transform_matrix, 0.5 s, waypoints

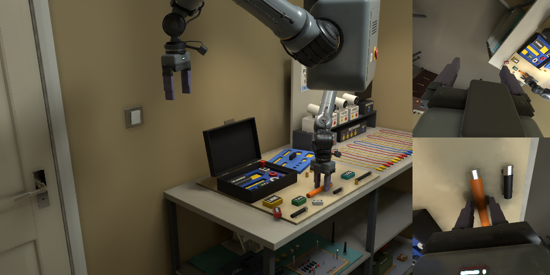R 108 -301 32, 0 0 -100, -93 37 0, 36. L 448 291 545, 0 0 -100, 0 -100 0, 94. Base. Camera -228 1445 803, 43 -85 -29, -90 -44 -4
right matrix: -0.374 -0.927 0.001 0.108 -0.927 0.374 -0.002 -0.301 0.001 -0.001 -1.000 0.032; gripper: 0.036
left matrix: 1.000 -0.001 -0.001 0.448 -0.001 -1.000 0.000 0.291 -0.001 0.000 -1.000 0.545; gripper: 0.094
base: 0.000 0.000 0.000

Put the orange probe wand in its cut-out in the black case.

right matrix: -0.374 -0.927 0.000 0.108 -0.927 0.374 -0.001 -0.302 0.001 -0.001 -1.000 0.036; gripper: 0.010
left matrix: 1.000 0.000 -0.001 0.448 0.000 -1.000 0.000 0.291 -0.001 0.000 -1.000 0.545
